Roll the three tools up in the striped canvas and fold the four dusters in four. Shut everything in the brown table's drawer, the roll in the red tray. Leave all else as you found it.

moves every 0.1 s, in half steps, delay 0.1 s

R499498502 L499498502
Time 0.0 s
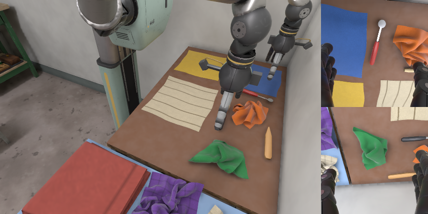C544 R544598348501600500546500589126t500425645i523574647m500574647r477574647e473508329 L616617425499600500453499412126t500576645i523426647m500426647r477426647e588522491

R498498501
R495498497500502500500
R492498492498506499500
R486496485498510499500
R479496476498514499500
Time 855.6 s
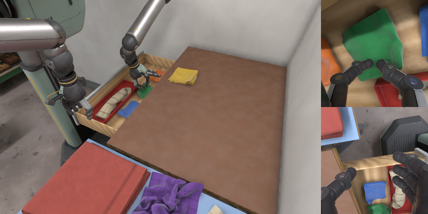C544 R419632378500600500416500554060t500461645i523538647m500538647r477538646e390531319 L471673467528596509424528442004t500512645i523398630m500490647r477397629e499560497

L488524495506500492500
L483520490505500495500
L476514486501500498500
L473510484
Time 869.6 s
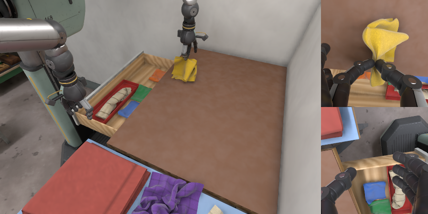C544 R419632378500600500416500554060t500461645i523538647m500538647r477538646e390531319 L530628473501600502454502411000t500510645i523423645m500493647r477417643e495531531

L494458508e492472502
L494462516e489466505
L495464520e488474511
L495472522
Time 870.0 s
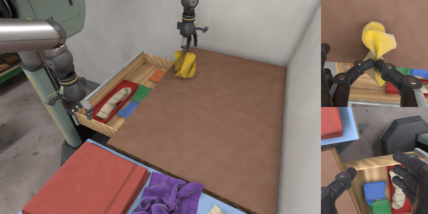C544 R419632378500600500416500554060t500461645i523538647m500538647r477538646e390531319 L529619475501600502454502411000t500510645i523423645m500493647r477417643e492525533

L496482517
L498490509
hold
hold
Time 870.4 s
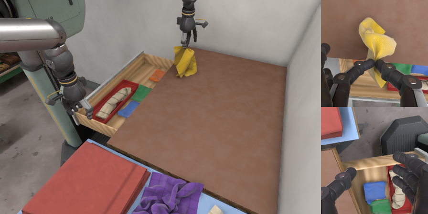C544 R419632378500600500416500554060t500461645i523538647m500538647r477538646e390531319 L529616478501600502454502411000t500510645i523423645m500493647r477417643e491523537

L496498501
hold
hold
hold
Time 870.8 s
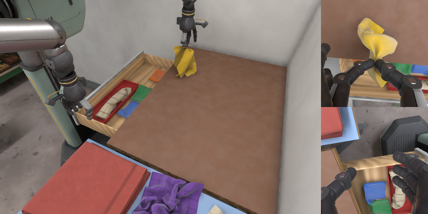C544 R419632378500600500416500554060t500461645i523538647m500538647r477538646e390531319 L529616478501600502454502411000t500510645i523423645m500493647r477417643e490523537

hold
hold
hold
hold
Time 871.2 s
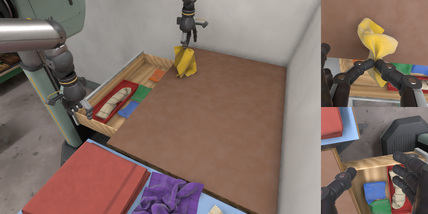C544 R419632378500600500416500554060t500461645i523538647m500538647r477538646e390531319 L529616478501600502454502411000t500510645i523423645m500493647r477417643e491523537

hold
hold
hold
L498498499
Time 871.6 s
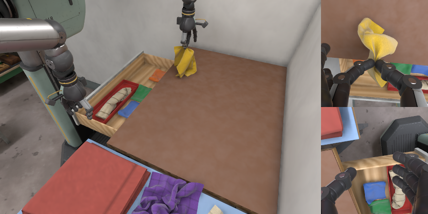C544 R419632378500600500416500554060t500461645i523538647m500538647r477538646e390531319 L529616478501600502454502411000t500510645i523423645m500493647r477417643e491523537

L497498497 B501500501
L496498493 B502501503
L495498487500502500500 B503501506
L492498484500504500500 B503501508
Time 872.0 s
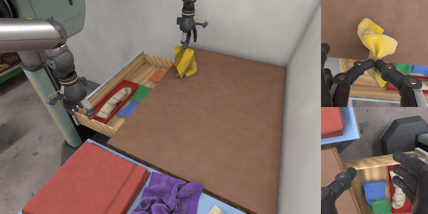C544 R420632378500600500415500553060t500461645i523538647m500538647r477538646e391531319 L529616478501600502454502411000t500510645i523423645m500493647r477417643e491523536

L491498480500504500500 B504501510
L488498476500504500500 B506502513
L487498472500506500500 B507503515
L488498468500506500500 B507503516
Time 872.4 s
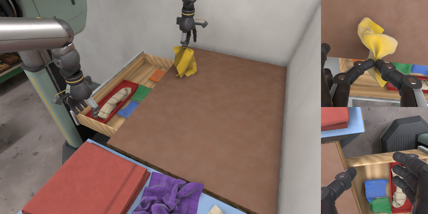C544 R425632380500600500413500550060t500461645i523538647m500538647r477538646e397531319 L528616478501600502454502411000t500510645i523423645m500493647r477417643e492522537

L485498465500506500500 B508503517
L482498463500508500500 B509503519
L483498459498508501500 B510503520
L483498457498508501500 B510503521
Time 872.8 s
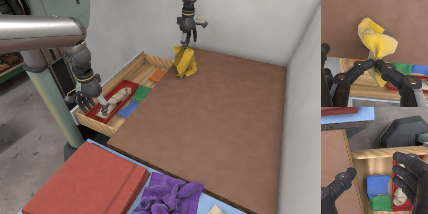C544 R434632383500600500411500545060t500461645i523538647m500538647r477538646e408531320 L529616478501600502454502411000t500510645i523423645m500493647r477417643e493522537

L483498457500510500500 B510504522
L480498456499510498500 B510504523
L480498456499508498500e511492462 B511504523
L480500456500508500500e512490460 B511504523
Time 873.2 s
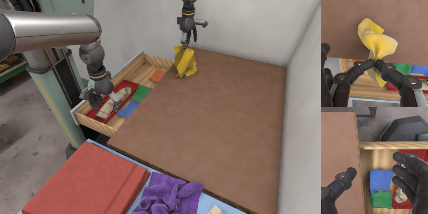C544 R443632386500600500408500539060t500461645i523538647m500538647r477538646e422531323 L529616478501600502454502411000t500510645i523423645m500493647r477417643e495521539

L480498454500510500500 B511504523
L480500454500510500500 B511503523
L480498456500508500500 B510503523
L482496455498508501500 B510504522
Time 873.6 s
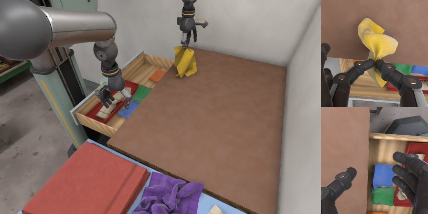C544 R454632391500600500405500532060t500461645i523538647m500538647r477538646e437531326 L529616478501600502454503411000t500510645i523423645m500493647r477417643e497519539

L483498459498508501500 B510504521
L484498463500508500500 B509503520
L485500467500508500500 B508503519
L485498467500506500500 B508503517
